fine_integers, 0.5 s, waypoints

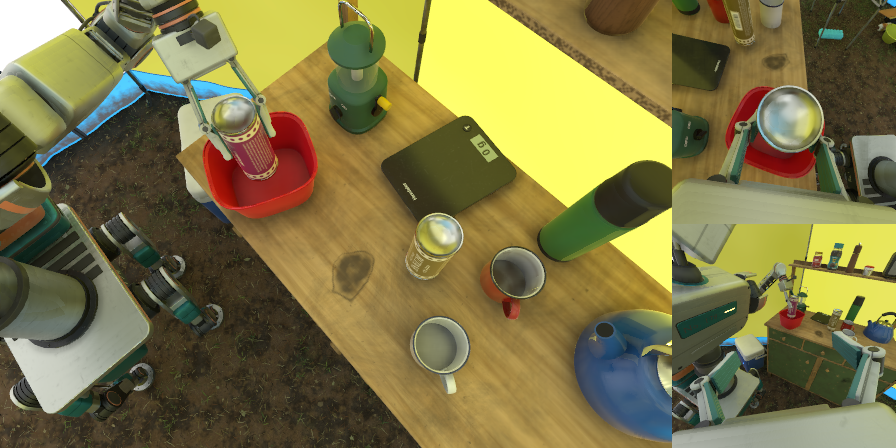R 467 -99 384, -37 88 -29, 84 45 29, 144. L 253 582 179, 57 -12 -81, -20 -98 0, 67. Camera 637 492 741, -29 17 -94, 66 75 -7
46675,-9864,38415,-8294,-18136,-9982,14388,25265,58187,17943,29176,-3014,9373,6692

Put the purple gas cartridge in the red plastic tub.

46696,-9897,38321,-8303,-18122,-9979,14400,24789,58440,12324,29416,-3107,9086,5711
